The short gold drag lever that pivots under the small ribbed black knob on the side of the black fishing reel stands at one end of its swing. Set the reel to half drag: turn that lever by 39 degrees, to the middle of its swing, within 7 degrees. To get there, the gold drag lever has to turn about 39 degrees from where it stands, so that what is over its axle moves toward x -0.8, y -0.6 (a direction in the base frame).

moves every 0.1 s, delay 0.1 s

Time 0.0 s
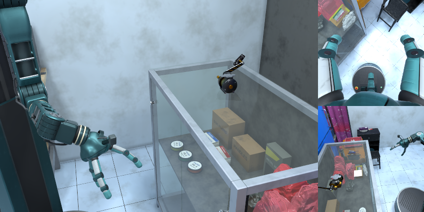C526 R462649436545585474418528450148t500416653i573542653m427542653e387605499

hold
Rt500508503i497498502m503498502
Rt500538510i483490507m517490507
Rt500571507i464479510m536479510
Rt500592489i453473507m547473507
Rt500579475i458476502m542476502
Rt500545479i474485499m526485499
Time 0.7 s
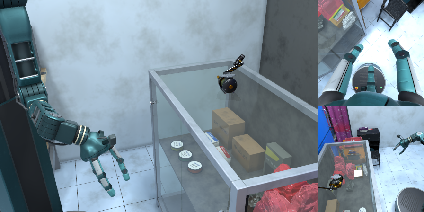C526 R462649436545585474418528450059t500485661i542524662m458524662e387605499

Ri495497500m505497500
Rt500505496i498499499m502499499
Rt500497502i495497491m505497491
Rt500481510i493496473m507496473
Rt500475512i499499457m501499457
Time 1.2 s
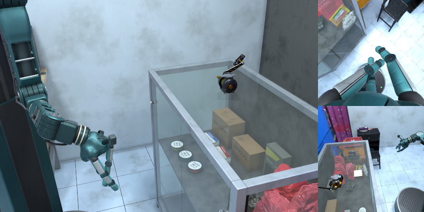C526 R462649436545585474418528450030t500530640i517510660m483510660e387605499

Rt500477509i505503462m495503462
hold
Rt500489505i503502493m497502493
Rt500496501i502501497m498501497
hold
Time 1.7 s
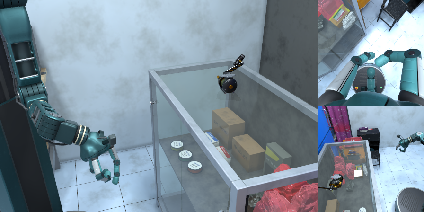C526 R462649436545585474418528450010t500502652i517510615m483510615e387605499

R500494501499499500500
R501483502499497499500i500500499m500500499
R504472507498494498500
R508465513497492497500
R513463523496491496500
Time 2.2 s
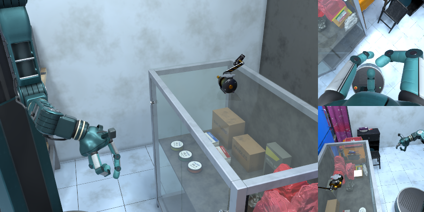C526 R463643438547584474421528446010t500500652i517510613m483510613e387605499

R518463533496490496500
R523468541496489496500
R526473544496488496500
R527478546496488496500
R528482547496489495500
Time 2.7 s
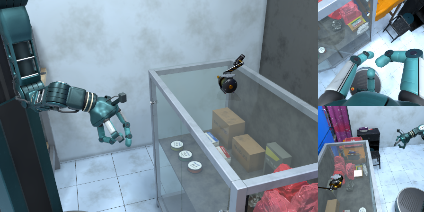C526 R473626454557579477433528431010t500500652i517510613m483510613e386605502

R528486549496489495500
R528488549495488495500
R529490549495488495500
R529492549496489495500
R529494550496489496500
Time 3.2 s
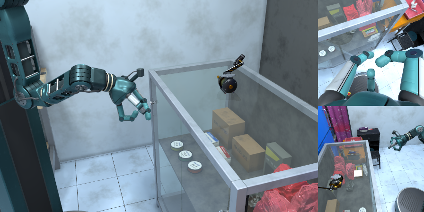C526 R488618479566573483451525417010t500500652i517510613m483510613e386605501

R530494550496488496500
R530495550496488496500
R530497550496488495500
R529498550496488495500
R529498550496488495500
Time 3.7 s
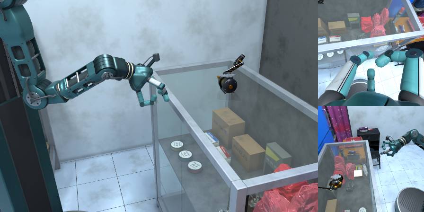C526 R504615505574567491470521407010t500500652i517510613m483510613e395604499

R530499549495489496500
R531500549495489496500
R530500550496488496500
R530501550496488496500
R530501550496488496500
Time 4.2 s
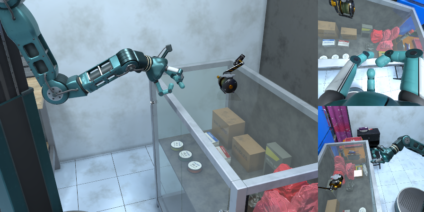C526 R520614530579561501490514401010t500500652i517510613m483510613e410601503

R530502550496488495500
R530502550496488495500
R530503549495489496500
R528502546496490496500
R526502541496490497500
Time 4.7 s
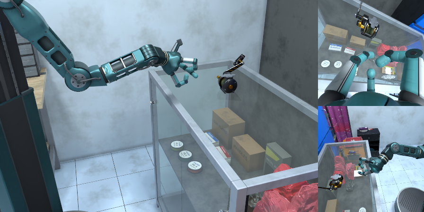C526 R536615556582556512511506401010t500500652i517510613m483510613e428593513

R520502531497492497500
R514501522498494498500
R508501512
hold
R501500500
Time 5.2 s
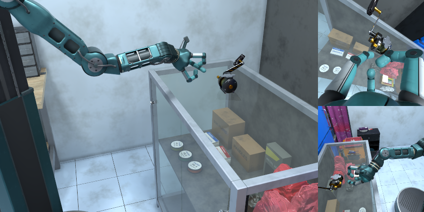C526 R545616572583553519523500403010t500500652i517510613m483510613e440584520

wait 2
R500500500
hold
R500499500e500505500
Re500510500
Re500514500
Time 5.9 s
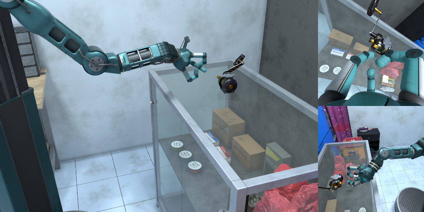C526 R545616572583553519523500403010t500500652i517510613m483510613e440584520

Re501516500
Re501518500
Re502519501
Re502517501
R500500500e502514501
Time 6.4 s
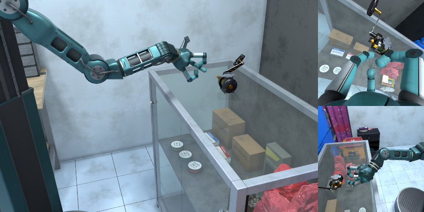C526 R545616572582553519523500403010t500500652i517510613m483510613e440592520

Re502511501
hold
R500500500
hold
hold
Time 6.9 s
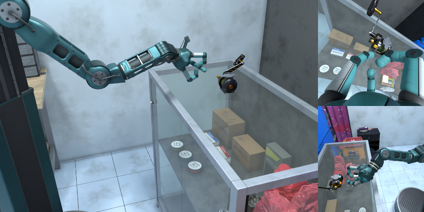C526 R545616572582553519523500403010t500500652i517510613m483510613e441597520

hold
R510501500
R520501500
R528501500
R530503500
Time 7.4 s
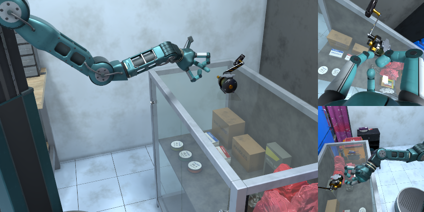C526 R551616572583553519523500403010t500500652i517510613m483510613e444594521

R528504501
R522505502
R513507501
R506507500
R500507499
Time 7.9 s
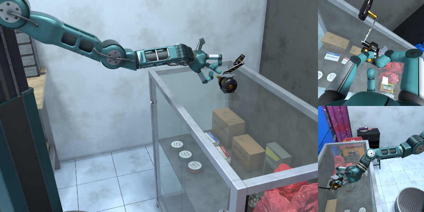C526 R562619572582553519523500403010t500500652i517510613m483510613e456579523

R497506499
R495506499
R493506499
R493507499
R494507499
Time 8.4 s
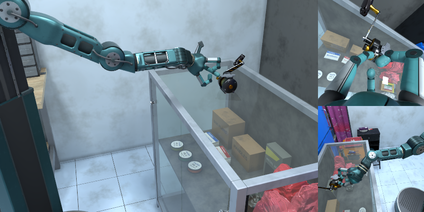C526 R560622572583553519523500403010t500500652i517510613m483510613e455581523

R495507499t500500501
R496507499
R496507499
R497506500t500499500
R498504500
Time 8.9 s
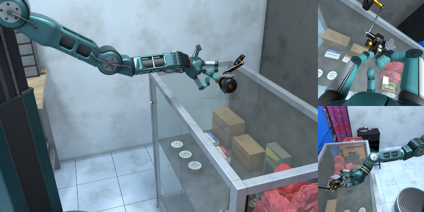C526 R558626571582553519523500403010t500500653i517510613m483510613e452584522

hold
hold
hold
R498493500
R495486500
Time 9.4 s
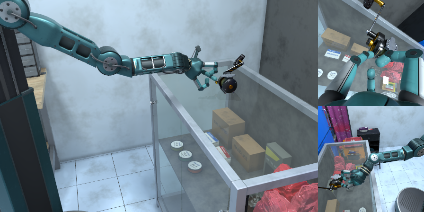C526 R557626571582553519523500403010t500500653i517510613m483510613e452585522

R487478500500499500500
R479471499
R470467498
R465465497
R469472497
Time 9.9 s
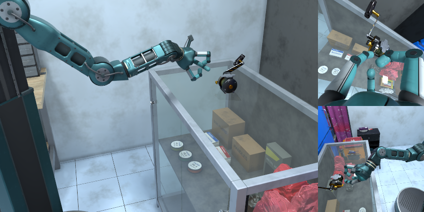C526 R547613571582553520524500403010t500500653i517510613m483510613e444594520

R478481498t500501500
R489491499
R496497500
hold
hold
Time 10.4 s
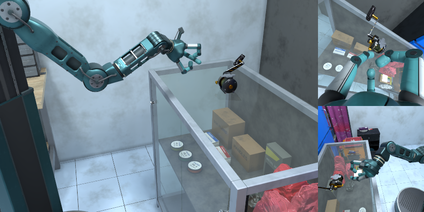C526 R539606570582553520523500403010t500500653i517510613m483510613e438599520

Rt500499500
Rt500487504i503502511m497502511
Rt500460508i518510531m482510531
Rt500439505i541524539m459524539
Rt500435497i549528527m451528527
Ri535520510m465520510
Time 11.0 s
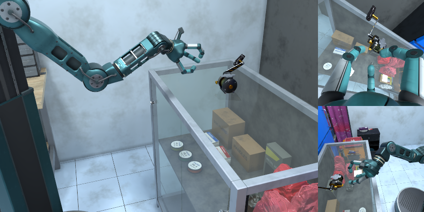C526 R539606571582553520523500403061t500463661i534520644m465520644e438599520

Rt500475493i519511499m481511499
Rt500490496
hold
hold
hold
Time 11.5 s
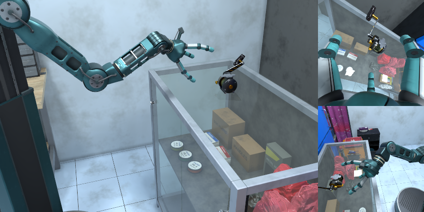C526 R539606571582553520523500403148t500416653i572542653m428542653e438599520

hold
hold
hold
hold
hold
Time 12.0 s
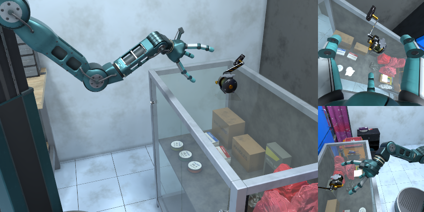C526 R539606571582553520523500403148t500416653i573542653m427542653e438599520

hold
hold
hold
hold
hold
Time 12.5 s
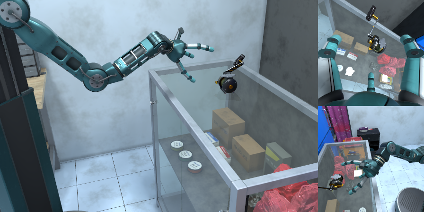C526 R539606571582553520523500403148t500416653i573542653m427542653e438599520

done
